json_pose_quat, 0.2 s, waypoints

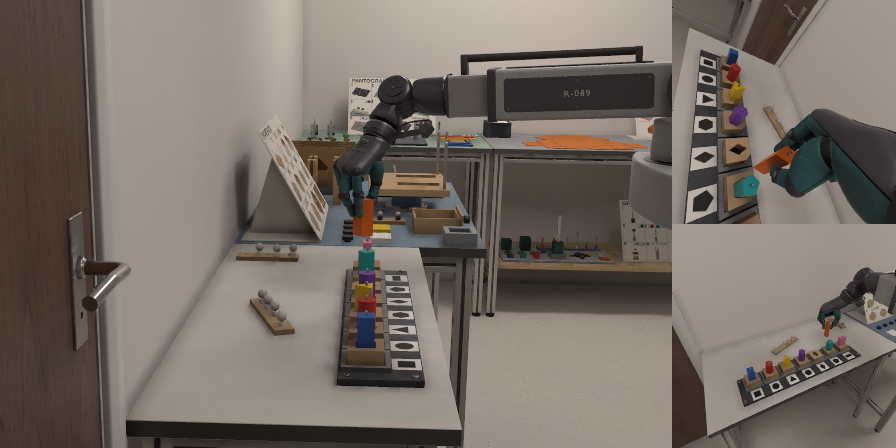R 630 -56 173, 1 -1 -100, 68 74 0, 15, tips 15 31 122, 24 61 123, 7 61 123, -8 29 64, -17 31 57. Base. Camera 626 1568 504, 3 -98 -22, -100 -3 2
{"arm": {"position": [0.630, -0.056, 0.173], "rotation": [0.005, 0.364, 0.932, -0.004], "gripper": 0.015, "thumb": [0.015, 0.031, 0.122], "index": [0.024, 0.061, 0.123], "middle": [0.007, 0.061, 0.123], "ring": [-0.008, 0.029, 0.064], "little": [-0.017, 0.031, 0.057]}, "base": [0.000, 0.000, 0.000]}

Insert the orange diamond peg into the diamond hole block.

{"arm": {"position": [0.623, -0.015, 0.144], "rotation": [0.001, 0.310, 0.951, -0.004], "gripper": 0.001, "thumb": [0.016, 0.049, 0.115], "index": [0.022, 0.052, 0.121], "middle": [0.005, 0.052, 0.119], "ring": [-0.008, 0.029, 0.063]}}
